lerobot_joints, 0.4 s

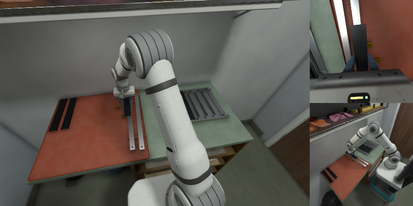R joints -20 36 97 1 48 20, 585 194 912, -2 0 -100, 1 100 0, 37. Torso joints 488. Base. Camera 2 135 1519, 67 -13 -73, -19 -98 0
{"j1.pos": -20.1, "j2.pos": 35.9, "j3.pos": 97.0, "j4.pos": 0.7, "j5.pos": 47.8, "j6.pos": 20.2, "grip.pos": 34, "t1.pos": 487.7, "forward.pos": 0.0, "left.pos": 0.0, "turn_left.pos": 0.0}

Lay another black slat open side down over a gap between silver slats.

{"j1.pos": -9.3, "j2.pos": 31.8, "j3.pos": 104.8, "j4.pos": 0.1, "j5.pos": 44.9, "j6.pos": 9.9, "grip.pos": 25, "t1.pos": 487.7, "forward.pos": 0.1, "left.pos": 0.0, "turn_left.pos": 0.0}
